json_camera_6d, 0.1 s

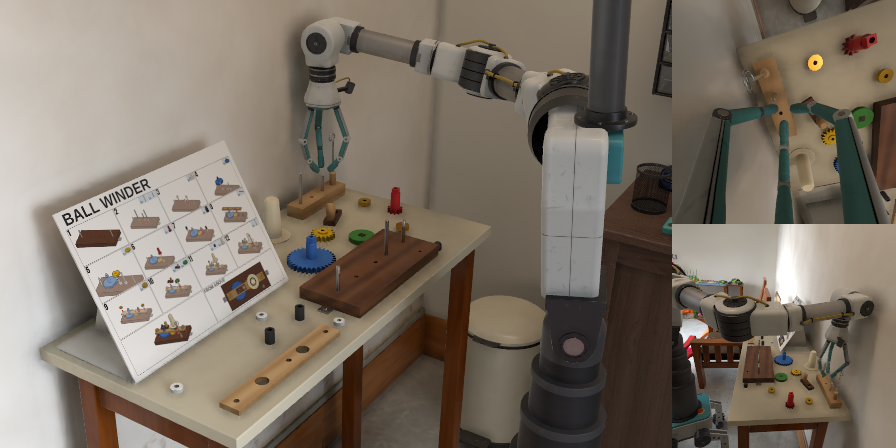R -31 -134 2083, 0 91 42, 19 41 -89, 22, tips 0 -17 200, 15 9 200, -15 9 200. Base. Camera 869, 1 -90 -43
{"arm": {"position": [-0.031, -0.134, 2.083], "rotation": [0.982, -0.076, 0.174, 0.190, 0.409, -0.892], "gripper": 0.022, "thumb": [0.000, -0.017, 0.200], "index": [0.015, 0.009, 0.200], "middle": [-0.015, 0.009, 0.200]}, "base": [0.000, 0.000, 0.000]}

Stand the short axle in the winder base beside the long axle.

{"arm": {"position": [-0.032, -0.132, 2.110], "rotation": [0.980, -0.077, 0.182, 0.198, 0.418, -0.887], "gripper": 0.021, "thumb": [0.000, -0.017, 0.200], "index": [0.015, 0.009, 0.200], "middle": [-0.015, 0.009, 0.200]}, "base": [0.000, 0.000, 0.000]}
